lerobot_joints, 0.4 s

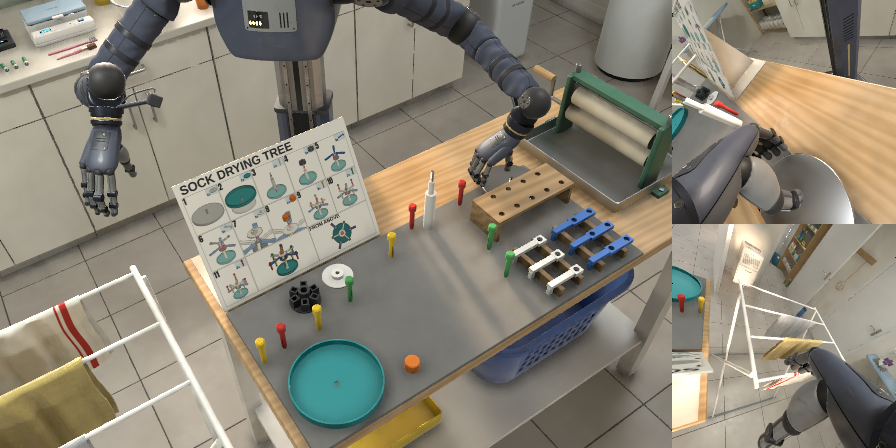R joints 35 38 -25 116 33 -94 35, 546 -241 1128, 0 0 -100, 100 0 0, 96, tips 15 -12 123, 21 106 124, 4 106 125, -13 107 122, -28 104 102. L joints -43 39 44 94 79 -90 -104, 166 541 916, -9 17 -98, -30 94 19, 59, tips 15 -10 124, 21 -84 125, 4 -84 126, -12 -84 121, -27 -87 110. Torso joints 870. Base. Camera 1439 382 1984, -69 -14 -71, -15 99 -5
{"right_j1.pos": 34.6, "right_j2.pos": 38.3, "right_j3.pos": -25.1, "right_j4.pos": 115.5, "right_j5.pos": 33.0, "right_j6.pos": -93.9, "right_j7.pos": 34.7, "right_grip.pos": 100, "right_thumb_x.pos": 15.0, "right_thumb_y.pos": -12.1, "right_thumb_z.pos": 123.1, "right_index_x.pos": 21.1, "right_index_y.pos": 105.7, "right_index_z.pos": 124.2, "right_middle_x.pos": 4.0, "right_middle_y.pos": 106.3, "right_middle_z.pos": 125.3, "right_ring_x.pos": -12.5, "right_ring_y.pos": 106.7, "right_ring_z.pos": 121.6, "right_little_x.pos": -28.2, "right_little_y.pos": 104.4, "right_little_z.pos": 102.2, "left_j1.pos": -43.0, "left_j2.pos": 38.6, "left_j3.pos": 44.4, "left_j4.pos": 94.0, "left_j5.pos": 78.9, "left_j6.pos": -90.5, "left_j7.pos": -103.5, "left_grip.pos": 61, "left_thumb_x.pos": 15.0, "left_thumb_y.pos": -10.1, "left_thumb_z.pos": 124.3, "left_index_x.pos": 20.9, "left_index_y.pos": -83.8, "left_index_z.pos": 125.2, "left_middle_x.pos": 4.3, "left_middle_y.pos": -83.6, "left_middle_z.pos": 125.6, "left_ring_x.pos": -12.1, "left_ring_y.pos": -84.3, "left_ring_z.pos": 121.2, "left_little_x.pos": -27.5, "left_little_y.pos": -86.8, "left_little_z.pos": 109.6, "t1.pos": 869.9, "forward.pos": 0.0, "left.pos": 0.0, "turn_left.pos": 0.0}

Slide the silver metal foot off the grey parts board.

{"right_j1.pos": 34.7, "right_j2.pos": 38.3, "right_j3.pos": -25.1, "right_j4.pos": 115.5, "right_j5.pos": 33.0, "right_j6.pos": -93.9, "right_j7.pos": 34.7, "right_grip.pos": 100, "right_thumb_x.pos": 14.9, "right_thumb_y.pos": -12.0, "right_thumb_z.pos": 123.1, "right_index_x.pos": 21.1, "right_index_y.pos": 105.6, "right_index_z.pos": 124.3, "right_middle_x.pos": 3.9, "right_middle_y.pos": 106.3, "right_middle_z.pos": 125.3, "right_ring_x.pos": -12.6, "right_ring_y.pos": 106.7, "right_ring_z.pos": 121.6, "right_little_x.pos": -28.2, "right_little_y.pos": 104.3, "right_little_z.pos": 102.2, "left_j1.pos": -45.1, "left_j2.pos": 42.9, "left_j3.pos": 42.5, "left_j4.pos": 92.1, "left_j5.pos": 81.1, "left_j6.pos": -93.3, "left_j7.pos": -128.3, "left_grip.pos": 94, "left_thumb_x.pos": 15.0, "left_thumb_y.pos": 6.5, "left_thumb_z.pos": 124.2, "left_index_x.pos": 20.9, "left_index_y.pos": -99.4, "left_index_z.pos": 125.4, "left_middle_x.pos": 4.3, "left_middle_y.pos": -99.5, "left_middle_z.pos": 125.6, "left_ring_x.pos": -12.1, "left_ring_y.pos": -99.9, "left_ring_z.pos": 121.1, "left_little_x.pos": -27.5, "left_little_y.pos": -98.5, "left_little_z.pos": 104.9, "t1.pos": 869.9, "forward.pos": 0.0, "left.pos": 0.0, "turn_left.pos": 0.0}
